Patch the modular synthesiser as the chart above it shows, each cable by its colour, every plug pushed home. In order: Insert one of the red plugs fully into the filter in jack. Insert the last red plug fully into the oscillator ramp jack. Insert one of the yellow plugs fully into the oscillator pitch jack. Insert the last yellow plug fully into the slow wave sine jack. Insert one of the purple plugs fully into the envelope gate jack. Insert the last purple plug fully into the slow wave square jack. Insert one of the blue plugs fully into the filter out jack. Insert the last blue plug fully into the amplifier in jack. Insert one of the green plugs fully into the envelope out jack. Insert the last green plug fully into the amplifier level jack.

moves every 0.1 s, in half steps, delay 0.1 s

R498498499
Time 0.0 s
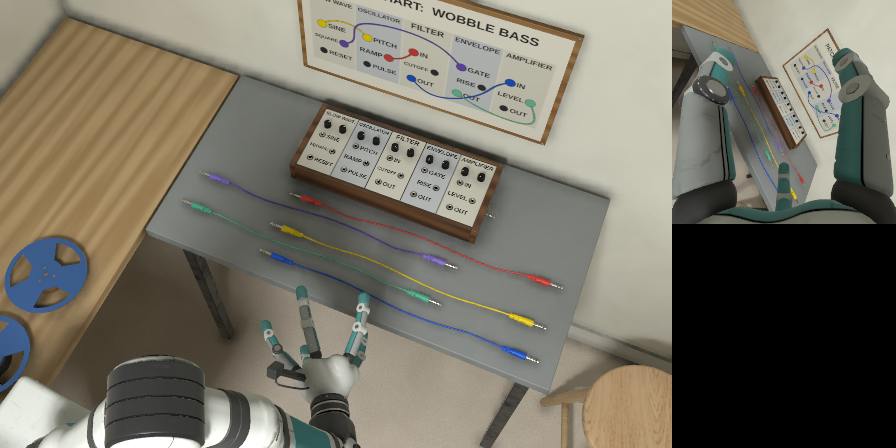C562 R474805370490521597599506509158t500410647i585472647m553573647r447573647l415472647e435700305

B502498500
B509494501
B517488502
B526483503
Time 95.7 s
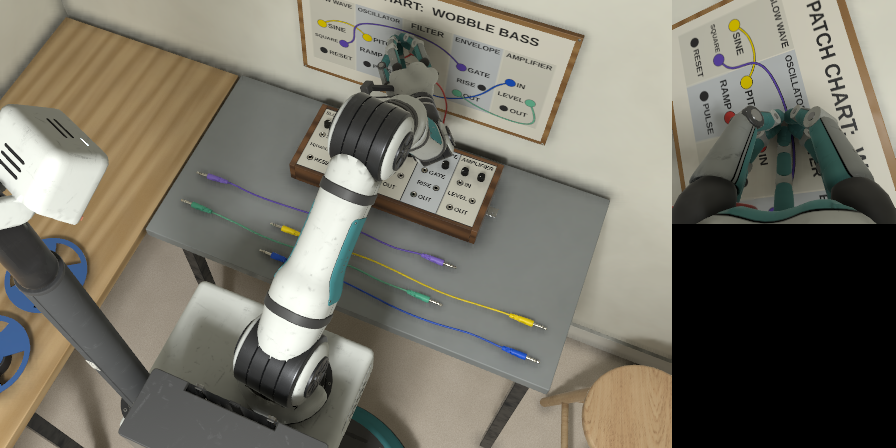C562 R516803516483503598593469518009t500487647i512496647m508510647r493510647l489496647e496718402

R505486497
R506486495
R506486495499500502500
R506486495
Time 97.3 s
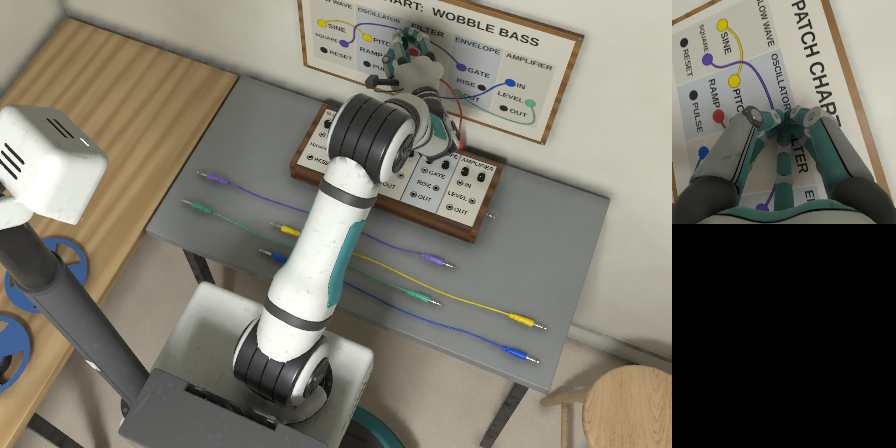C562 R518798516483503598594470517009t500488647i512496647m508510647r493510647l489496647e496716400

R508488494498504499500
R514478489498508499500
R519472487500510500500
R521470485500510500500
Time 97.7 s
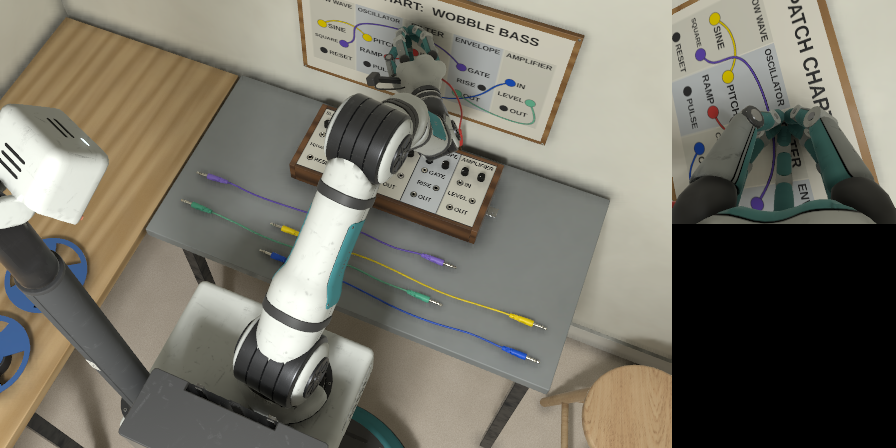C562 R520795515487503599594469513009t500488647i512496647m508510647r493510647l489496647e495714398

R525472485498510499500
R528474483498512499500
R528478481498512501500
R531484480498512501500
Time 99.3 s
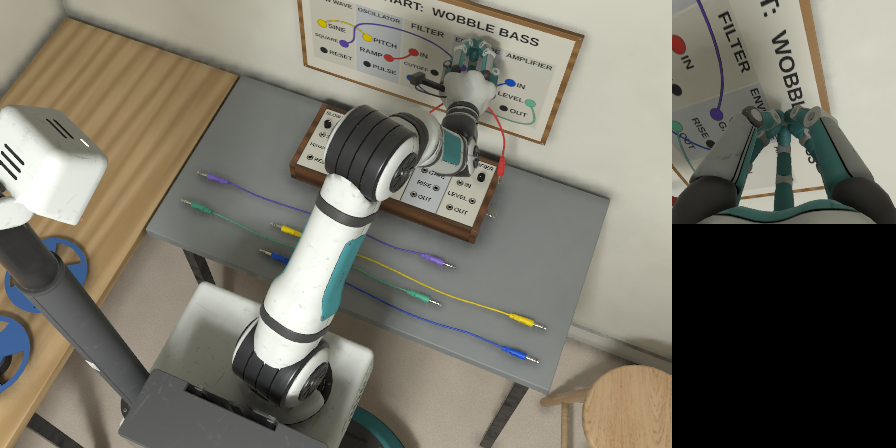C562 R552788498526504596592470476009t500488647i512496647m508510647r493510647l489496647e495706387

R552516465500510500500
R553522463498510499500
R553524463498510499500
R551528463500510500500
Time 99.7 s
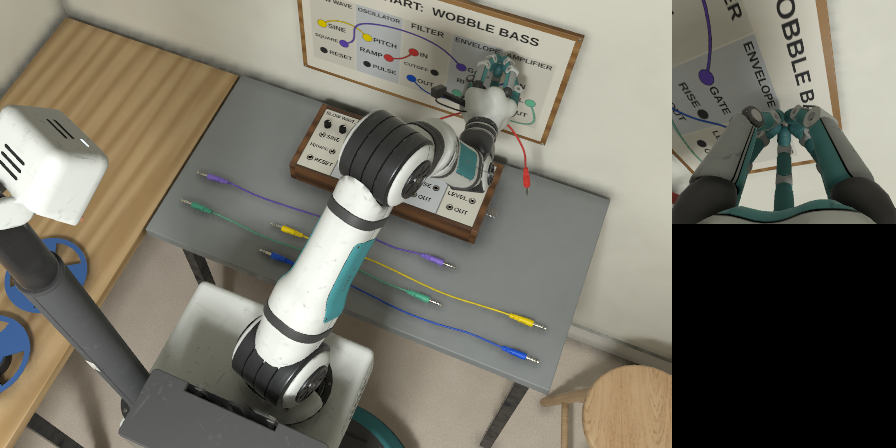C562 R563793490534503594590469469009t500488647i512496647m508510647r493510647l489496647e500708387

R550534465500510500500
R548538466498510501500
R543542469498508501500
R540546470498506499500
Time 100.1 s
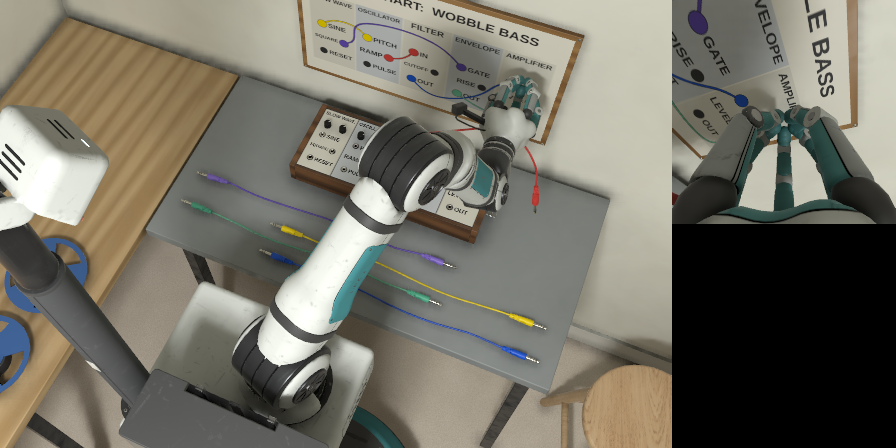C562 R574801483540504591588470463009t500488647i512496647m508510647r493510647l489496647e506712387

R537550473498504499500
R535550475499504502500
R532546476499504502500
R525538480498504499500
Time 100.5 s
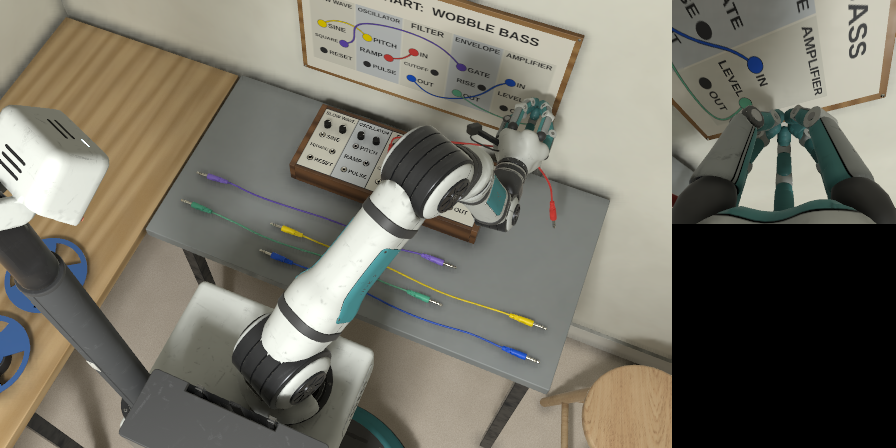C562 R582812478544505590586470460009t500488647i512496647m508510647r493510647l489496647e514720388

R517528486498504499500
R509516490
R506504493
R501500496
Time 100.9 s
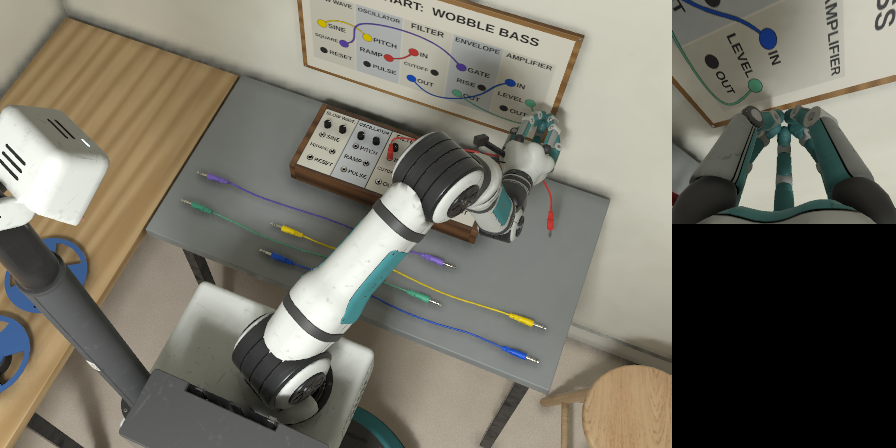C562 R586818476546505589585469458009t500488647i512496647m508510647r493510647l489496647e518724389

hold
R499498498
hold
hold
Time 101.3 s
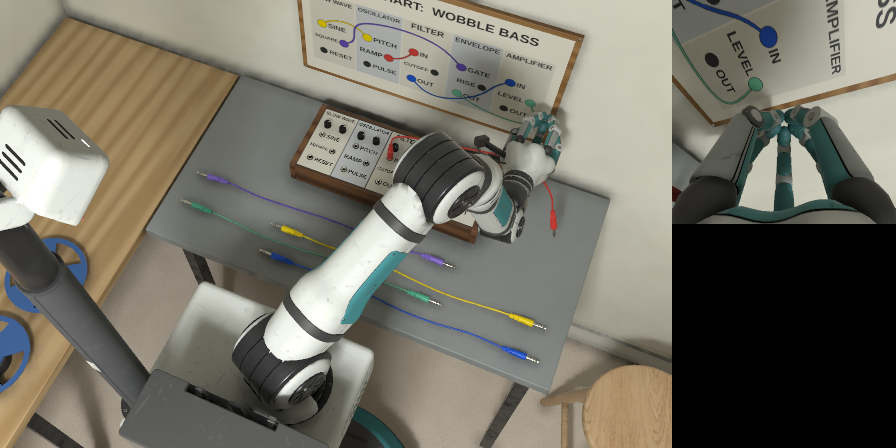C562 R586818475546505589585469458009t500488647i512496647m508510647r493510647l489496647e518725389

hold
hold
hold
hold
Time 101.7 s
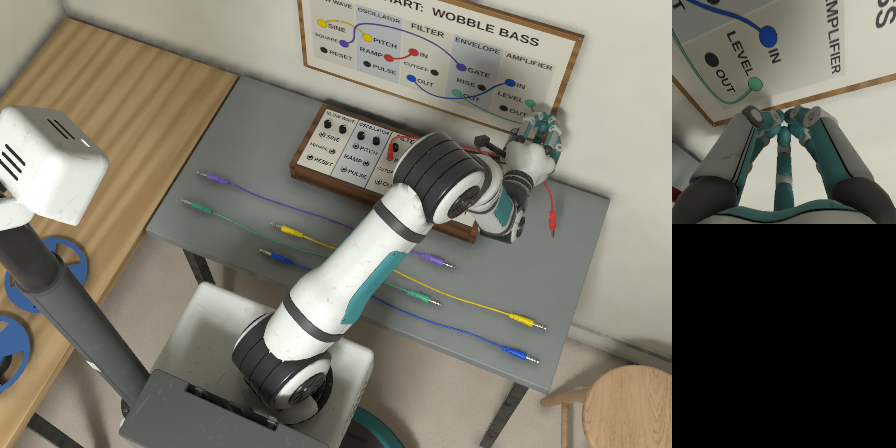C562 R586818475546505589585469458009t500488647i512496647m508510647r493510647l489496647e518725389

hold
hold
hold
hold
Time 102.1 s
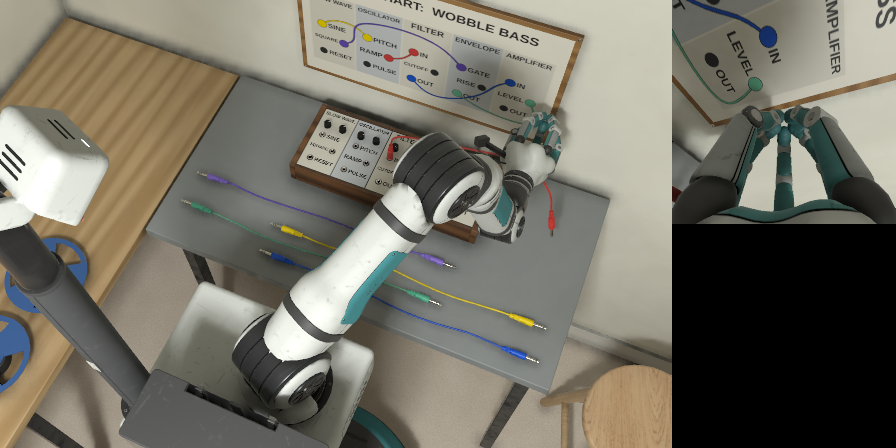C562 R586818475546505589585469458009t500488647i512496647m508510647r493510647l489496647e518725389

R501500498t500500499m499500500l501500500
R501506496t500497500i503499500m502503500r498502500l497499500
R504514495499500502500t500493500i506498500m504506500r496505500l492497500
R508526494499500504500t500490500i509497500m506508500r494508500l487496499
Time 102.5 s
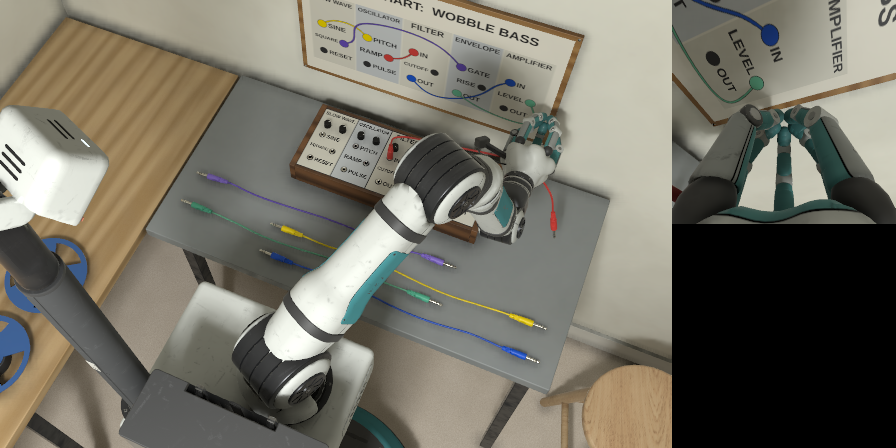C562 R586819475546506589585470458012t500486647i513496646m508511647r492511647l488496647e518725389

R511538491498502506500t500489500i511496500m507509500r493509500l484495499
R509544490500502506500t500489500i512496500m507510500r493510500l482494499
R507542492501502504500t500489500i512496500m507510500r493510500l481494499
R502544494500502506500t500489500i512496500m507510500r493510500l481494498
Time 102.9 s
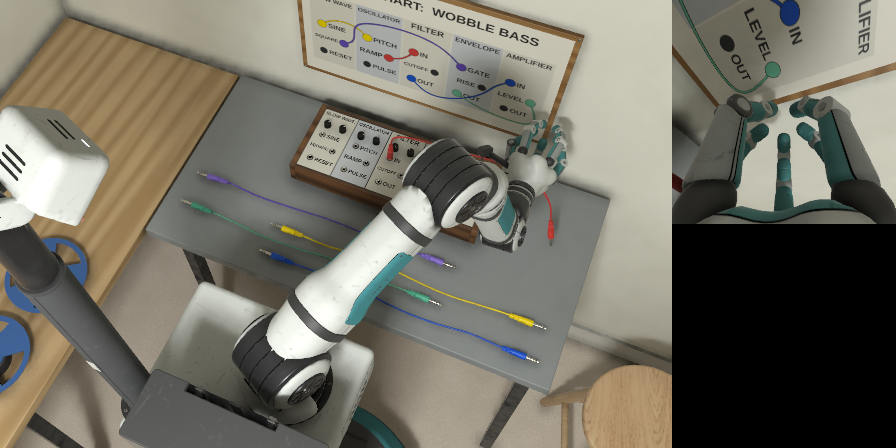C562 R588827474547508588586473457037t500473647i525492646m516521646r485521647l470490645e522730390

R495542496500500508500t500489500i512496500m507510500r493510500l482494498
R485538502502500513500t500489500i512496500m507510500r493510500l484495498
R475536507504502516500t500491500i509497500m506508500r494508500l489497500
R466530511506502516500l498499502
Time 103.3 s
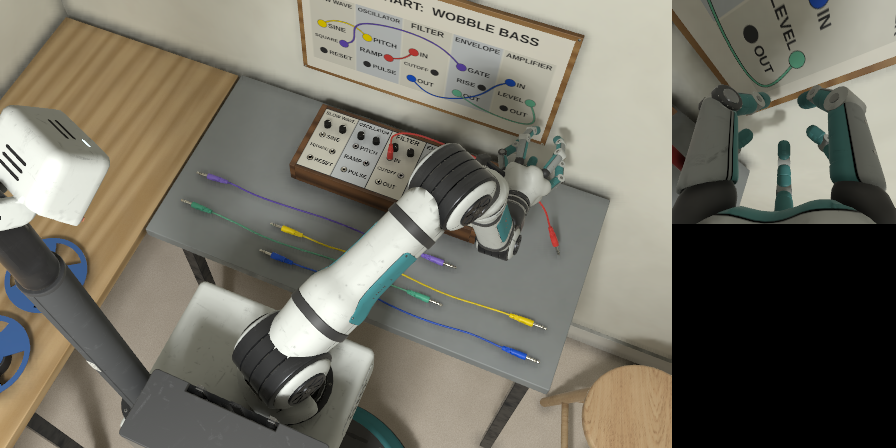C562 R587837474547510588587481455065t500459647i539488646m524533646r476533647l450484643e524736392

R461526511505502518500l507502503
R461520513506502521500l510503503
R460514515506502521500
R460512515506502521500
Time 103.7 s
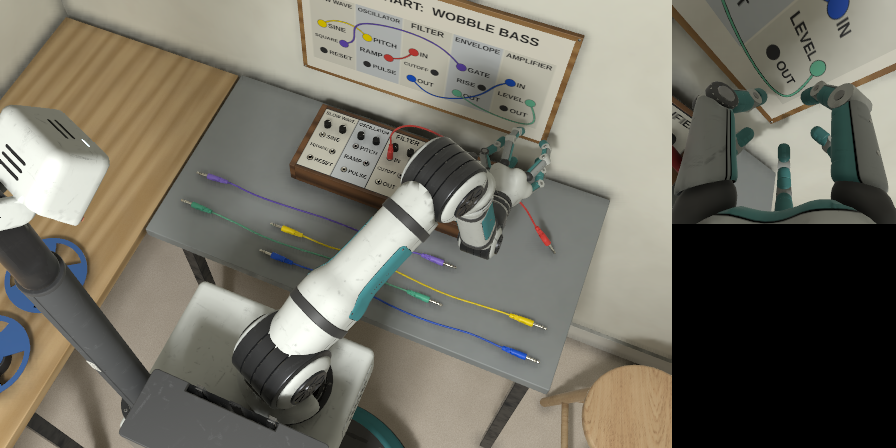C562 R579843477547513587588495453074t500455647i542486646m526536646r474536647l454485646e522739397

R460510515508504521500
R467506511508504517500
R477504508505502512500
R486502504502500507500
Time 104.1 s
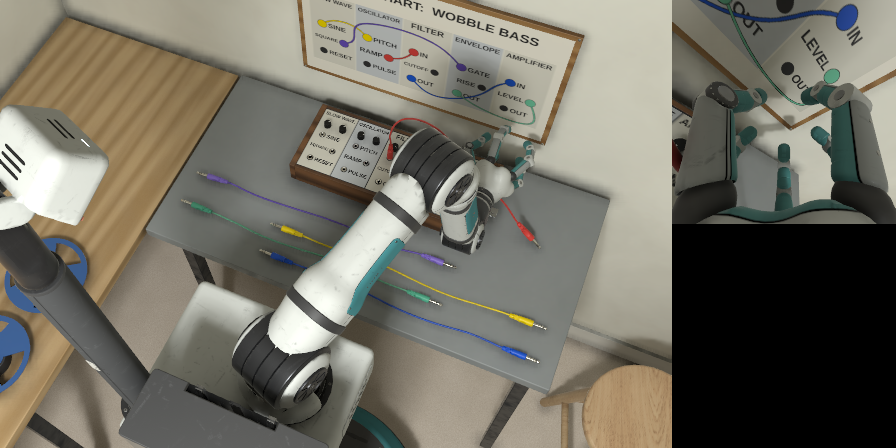C562 R571845480547515587587510451074t500455647i542486646m526536646r474536647l457486647e518739401

R493500502501500504500
R496498499
hold
hold
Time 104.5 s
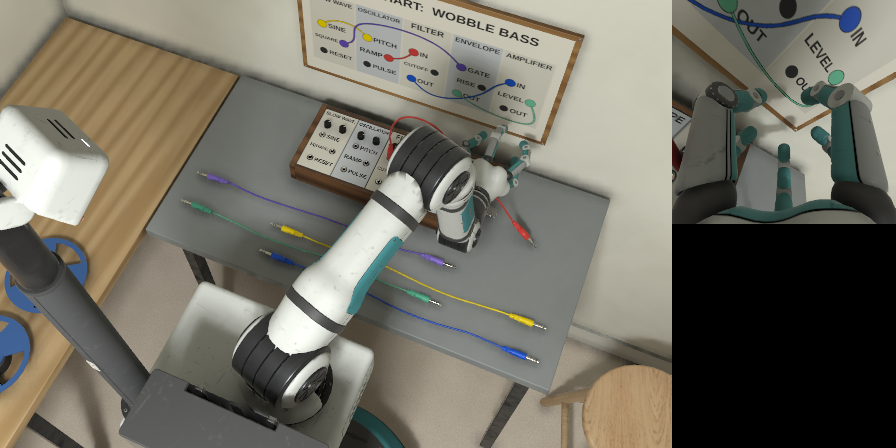C562 R570845481547516587586513451074t500455647i542486646m526536646r474536647l457486647e517739402

R501498498
hold
hold
hold
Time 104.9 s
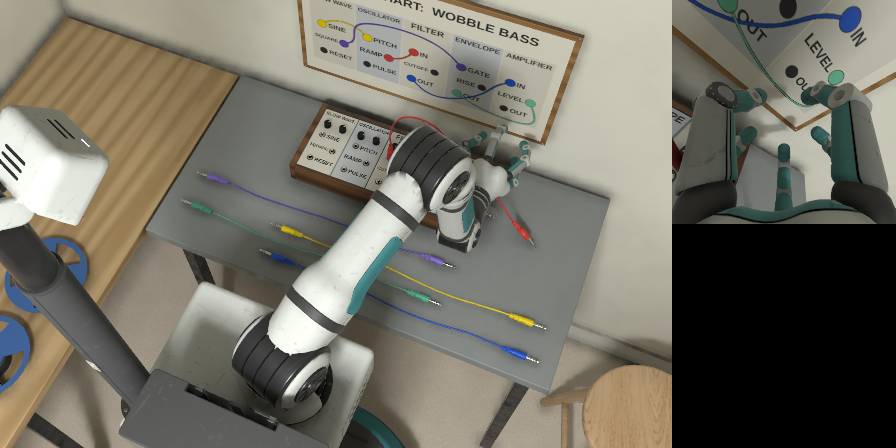C562 R570845481547516587586512451074t500455647i542486646m526536646r474536647l457486647e517739402

R495496490
R488494478
R478490460
R472488446
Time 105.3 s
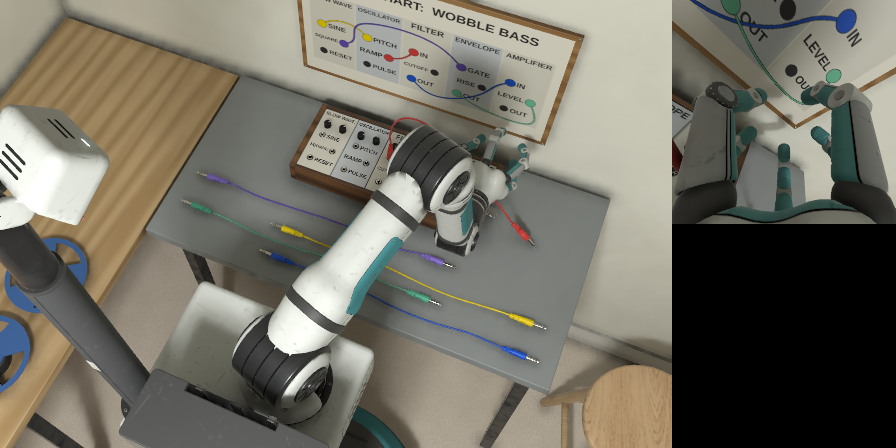C562 R568845478547516587586512451074t500455647i542486646m526536646r474536647l457486647e517738401

R468488438
R466488438
R465488435
R466486438
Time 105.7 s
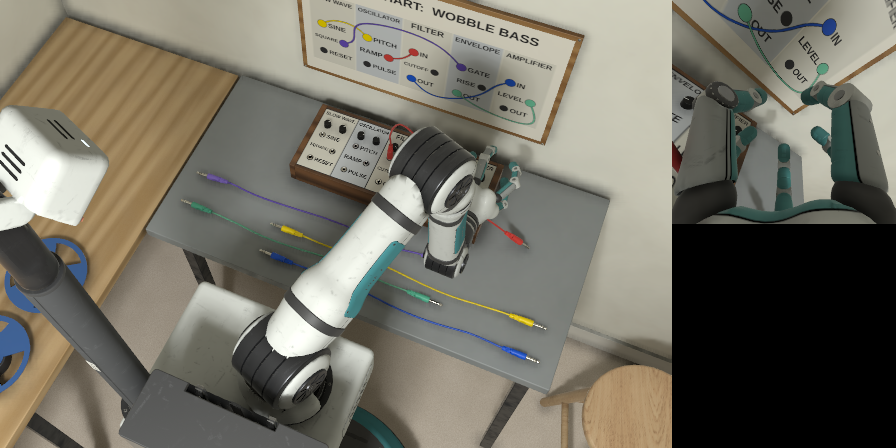C562 R561842465547516587586512451074t500455647i542486646m526536646r474536647l457486647e517732397

R472488448
R478492460
R487496475
R494496486
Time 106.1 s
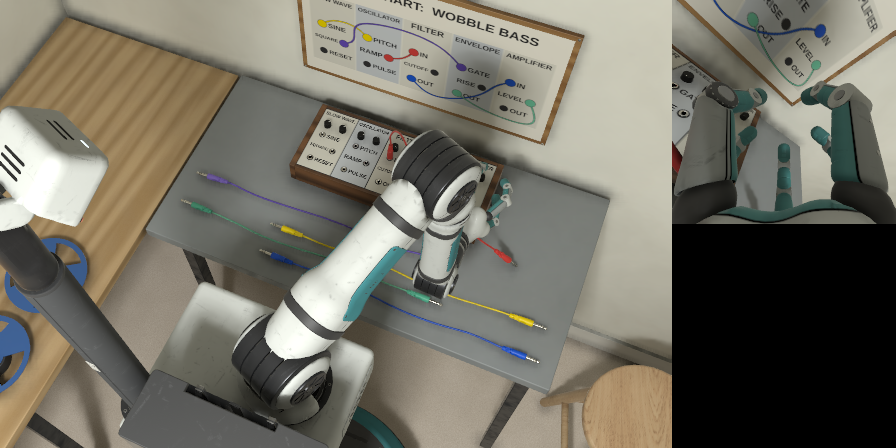C562 R556840454547516587586512451074t500455647i542486646m527536646r474536647l457486647e518729393

hold
hold
hold
R505498504496500499500t500496500i504499500m502503500r498503500l497499500
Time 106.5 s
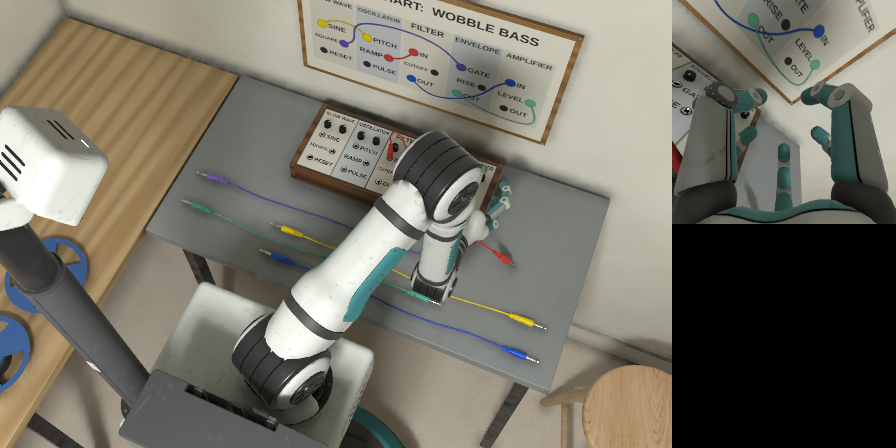C562 R555840454547516587587512451074t500455647i542486646m527536646r474536647l457486647e518729392

R512498508490502499500t500493500i507498500m504506500r496506500l494498500
R516498511480502498500t500490500i510497500m506508500r494508500l491497500
R516498511473502498500t500489500i511496500m507509500r493509500l489497500
R514500510471502500500t500489500i511496500m507509500r493510500l488496500
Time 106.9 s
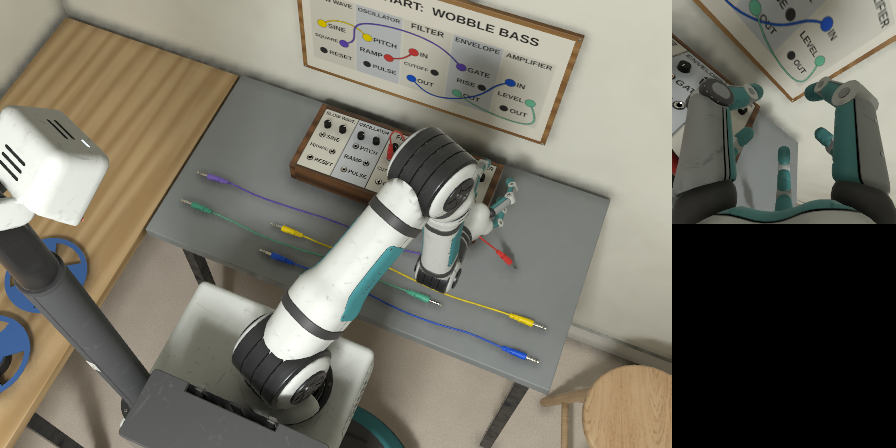C562 R558841456548525584586506450089t500447647i550484646m531542647r469542647l451484647e516725392

R512504510468502501500t500492500i508497500m505507500
R510506509468502503500
R510508507470500504500
R508510507469500505500
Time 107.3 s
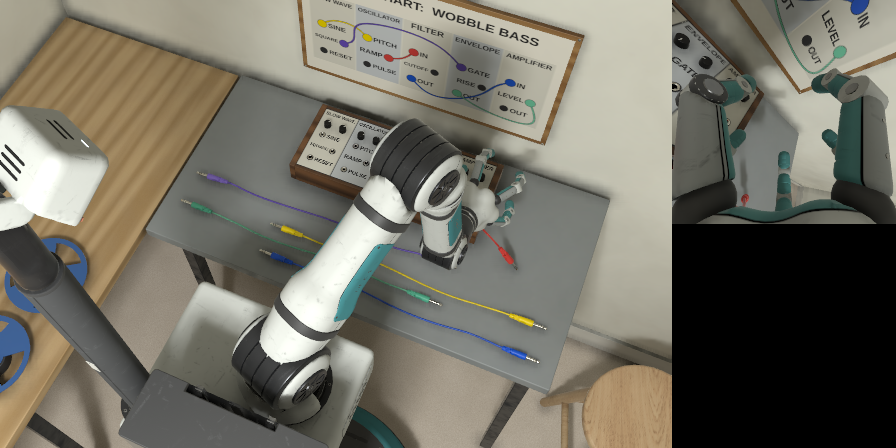C562 R561843458548543576586495449108t500438647i559481646m536550647r464550647l441481647e510718390

R509512505469502505500
R507512504469500505500
R507512506471500508500
R508512507470500510500
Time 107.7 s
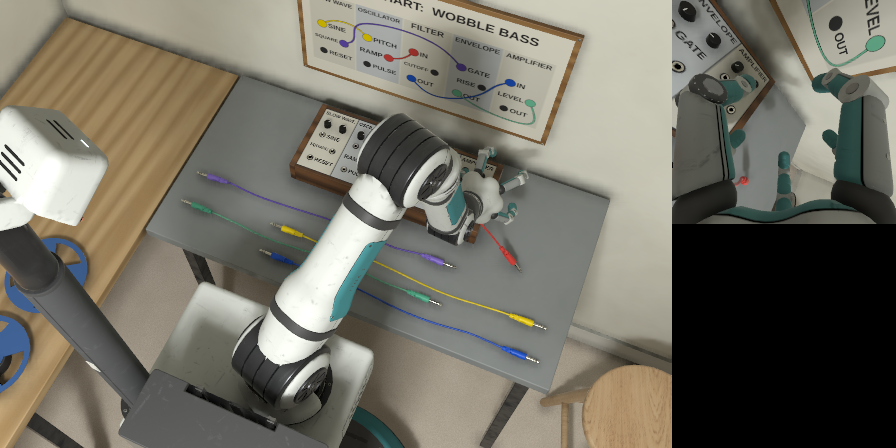C562 R563846459546561564586487451109t500438647i559481646m537550647r464551647l441480647e506714389

R508512507470500510500
R507514504472500510500
R507514504471500512500
R507514504473498515500
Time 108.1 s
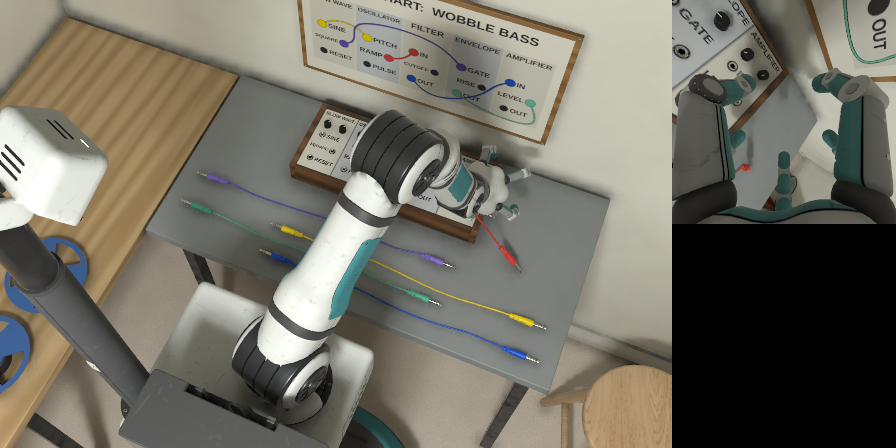C562 R564850460540577549587483454109t500438647i559481646m537550647r464551647l441480647e504713390

R507514504475498515500
R508516502474500517500
R505518504473500519500
R503516503475498520500
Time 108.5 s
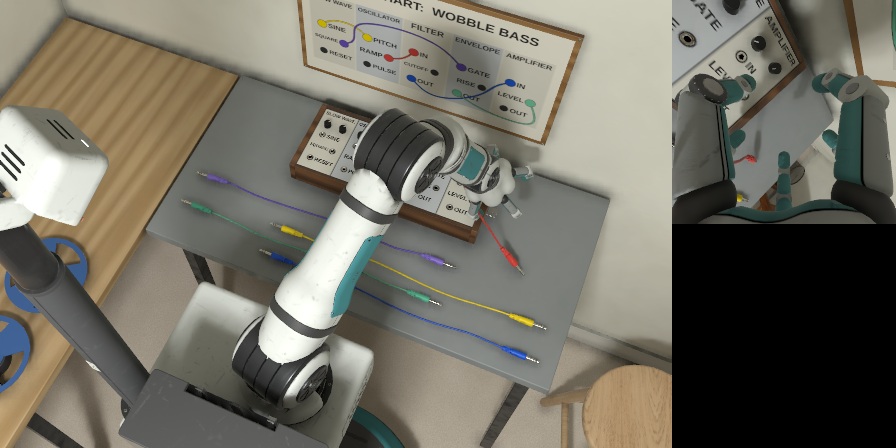C562 R565854461530590533589485458109t500438647i559481646m537550647r464551647l441480647e505716393

R504516501477498520500
R504514501482498518500
R504512501487498515500
R502508499493500508500
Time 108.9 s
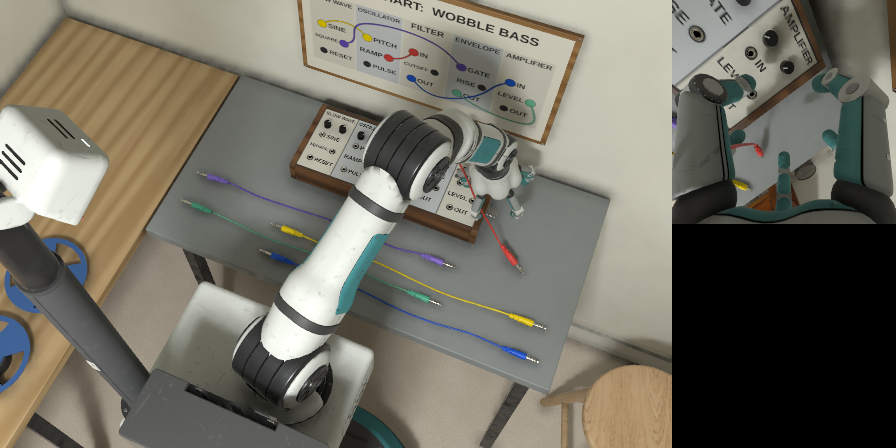C562 R566858461516597519592492461109t500438647i559481646m537550647r464551647l441480647e508722397

R501504498497500503500
hold
hold
R501498498500500500500
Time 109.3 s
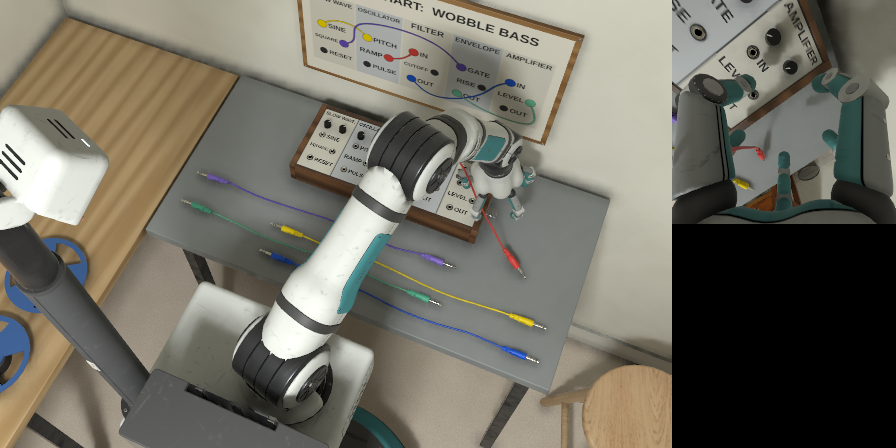C562 R566859461514598516592494462109t500438647i559481646m537550647r464551647l441480647e509724398

hold
hold
hold
R496492501499504502500
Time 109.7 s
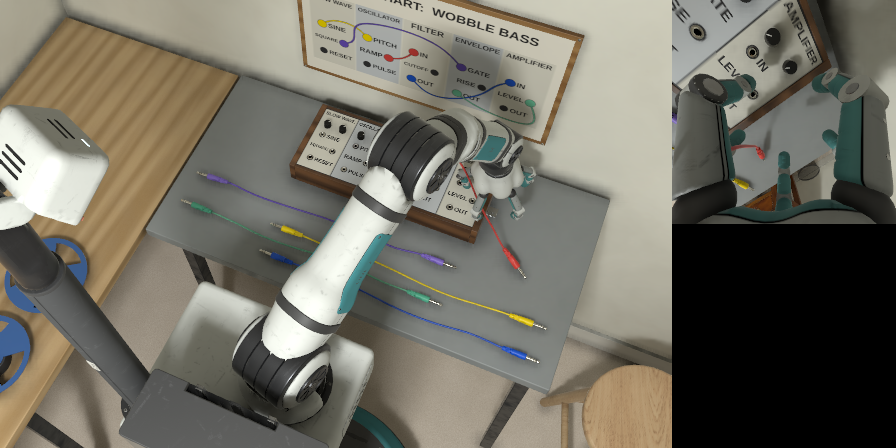C562 R566859461513598516592494462109t500438647i559481646m537550647r464551647l441480647e509724398

R491484503501512502500
R490478505503520503500
R491476503505528506500
R491478502505532506500
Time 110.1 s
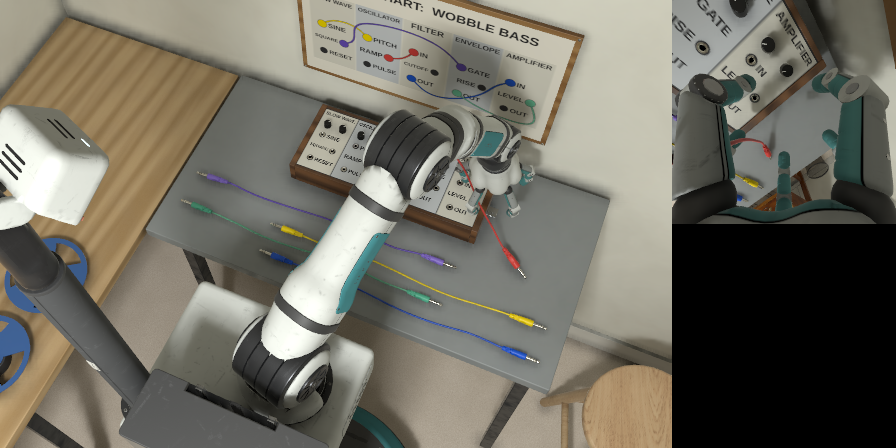C562 R564856462513598516587496452109t500438647i559481646m537550647r464551647l441480647e508723397

R494478500505534506500
R494476500505536506500
R492474498507534506500
R490464497505528506500
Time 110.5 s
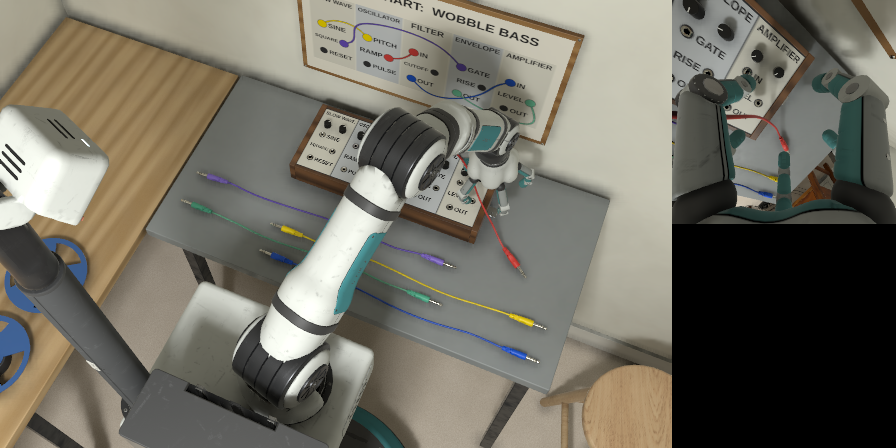C562 R563851463513598516572501430109t500438647i559481646m537550647r464551647l441480647e506720396

R488450497503522503500
R487434494501514502500
R486426492
R487422488
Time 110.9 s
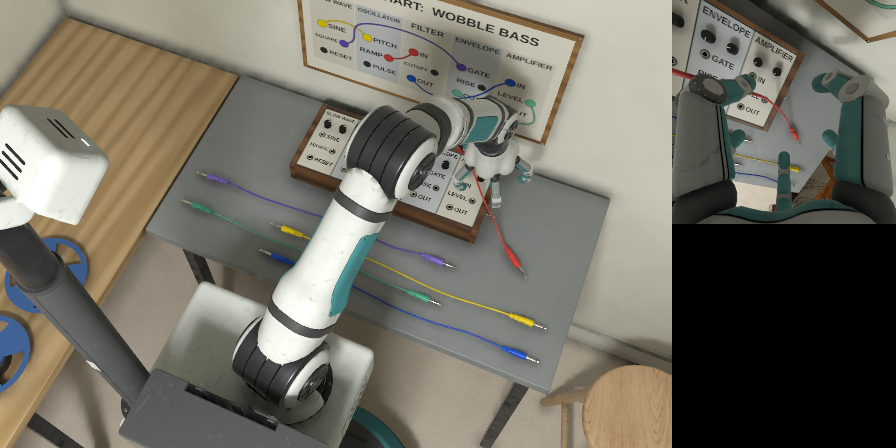C562 R561839462513598516561504421109t500438647i559481646m537550647r464551647l441480647e502714392

R489426486
R491436489
R492452491
R495470494
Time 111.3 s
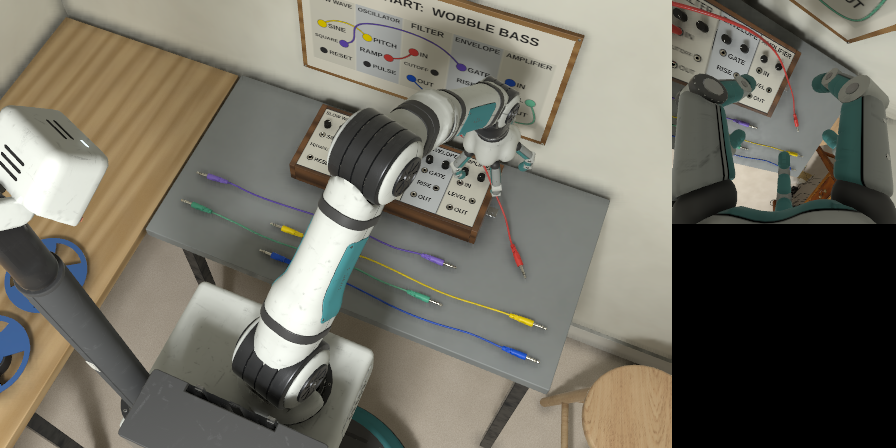C562 R558825460513598516561504421109t500438647i559481646m537550647r464551647l441480647e496706386

R497484495
hold
R501496498
hold
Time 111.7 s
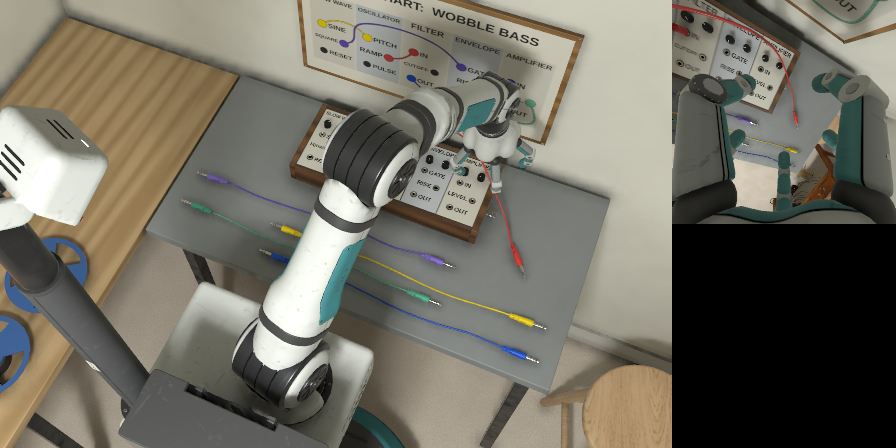C562 R558822460513598516561504421109t500438647i559481646m537550647r464551647l441480647e495704384

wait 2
R502494494499488498500t500504500i496501500m498497500r502497500l503501500
R503490490495474494500t500507500i493502500m496494500r504494500l506502500
R503486484490456491500t500510500i490503500m494492500r506492500l509503500
R504486480484440489500t500511500i489504500m493491500r506491500l511504500
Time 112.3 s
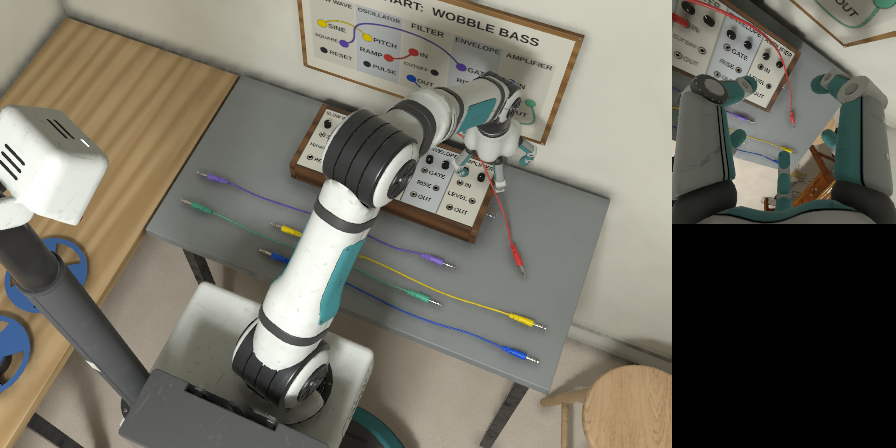C562 R558821459513598515568502427103t500441647i556481646m535548647r465548647l443481647e494703384

R507488477482434490500t500511500i489504500m493490500r507491500l511504500
R509492476480432490500t500511500i489504500m493490500r507490500l511504500
R508498473479432492500t500511500i489504500m493490500r507490500l511504500
R508502473479432494500t500511500i489504500m493490500r507490500l512504500
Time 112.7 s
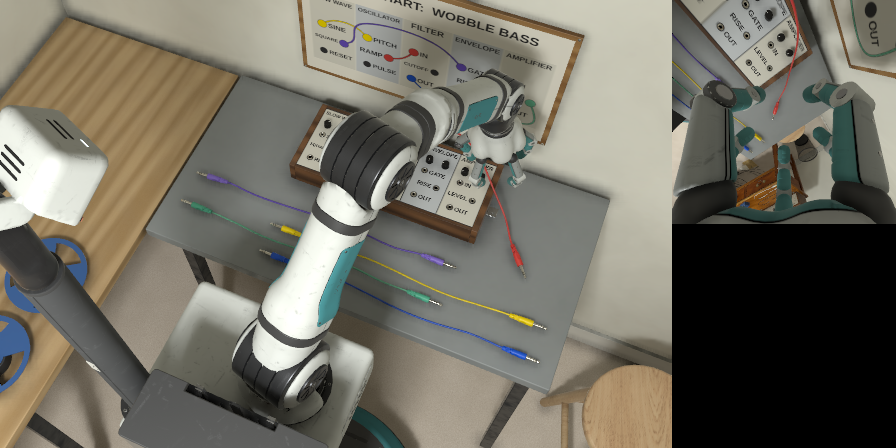C562 R560819454515598510594489467077t500454647i544486647m527537647r473538647l455485647e494702382

R508504473478432496500t500512500i489504500m493490500r507490500l512504500
R507506475480432498500t500505500i493502500m495494500r505494500
R507508475479432500500t500506498i493502497m495494497r505493497l508502497
R507510477479434500500t500502500i499500500m499499500r501499500l502500500
